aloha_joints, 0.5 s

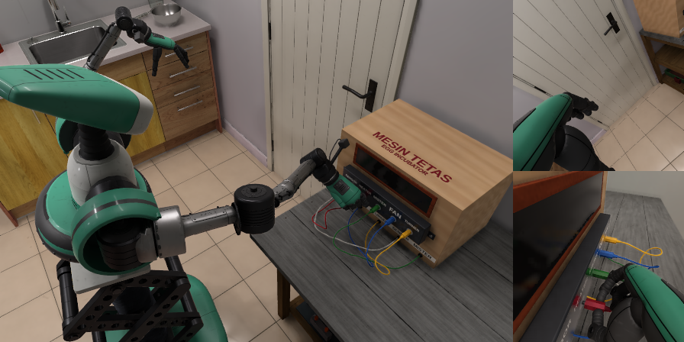R joints 92 8 -107 46 -131 75 -34, 734 -158 103, 51 6 -86, 12 -99 0, 3, tips 17 34 106, 19 59 108, 7 45 63, -10 43 56, -22 41 51. L joints -32 70 85 120 90 -98 10, 345 465 383, 0 0 -100, -100 0 0, 96, tips 15 12 123, 21 -106 124, 4 -106 125, -13 -107 122, -28 -104 102. Torso joints 221. Base. Camera 128 -778 1043, 28 66 -69, 90 -43 -5
[-0.558, 1.216, 1.483, 2.089, 1.564, -1.706, 0.166, 1.00, 0.015, 0.012, 0.123, 0.021, -0.106, 0.124, 0.004, -0.106, 0.125, -0.013, -0.107, 0.122, -0.028, -0.104, 0.102, 1.604, 0.144, -1.876, 0.801, -2.279, 1.310, -0.593, 0.03, 0.017, 0.034, 0.106, 0.019, 0.059, 0.108, 0.007, 0.045, 0.063, -0.010, 0.043, 0.056, -0.022, 0.041, 0.051, 0.221, 0.000, 0.000, 0.000]

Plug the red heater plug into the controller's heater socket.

[-0.560, 1.220, 1.479, 2.084, 1.562, -1.701, 0.165, 1.00, 0.015, 0.012, 0.123, 0.021, -0.106, 0.124, 0.004, -0.106, 0.125, -0.013, -0.107, 0.122, -0.028, -0.104, 0.102, 1.577, 0.048, -1.864, 0.617, -2.264, 1.261, -0.669, 0.00, 0.020, 0.052, 0.097, 0.022, 0.041, 0.097, 0.007, 0.045, 0.063, -0.011, 0.043, 0.055, -0.021, 0.041, 0.051, 0.221, 0.000, 0.000, 0.000]
